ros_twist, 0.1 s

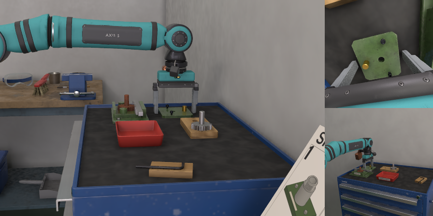R 862 -78 975, 0 0 -100, -99 11 0, 110. Camera 494 -1310 1277, 25 94 -23, 97 -25 1

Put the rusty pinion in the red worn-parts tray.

twist: {linear: {x: -0.006, y: 0.001, z: 0.172}, angular: {x: -0.03, y: -0.03, z: -0.04}}
gripper: {position: 0.110}
